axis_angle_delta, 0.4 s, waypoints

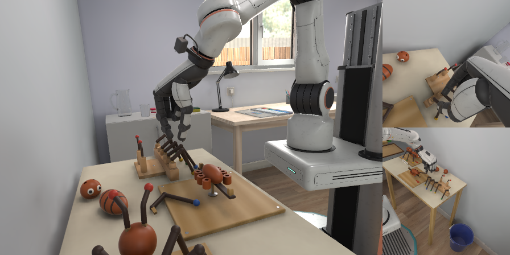R 553 156 849, 0 1 -100, 68 -73 -1, 7, tips 21 46 177, 22 88 178, 9 62 105, -14 57 93, -30 56 84. Base. Camera 582 763 992, -12 -97 -21, -99 13 -5

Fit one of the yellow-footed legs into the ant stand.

position: 0.2 -0.9 -1.9; rotation: -0.03 0.02 -1.00 24.9; gripper: 0.8; thumb: 0.0 0.0 0.0; index: 0.0 0.0 -0.1; middle: 0.0 0.0 0.0; ring: 0.0 0.0 0.0; little: 0.0 0.0 0.0
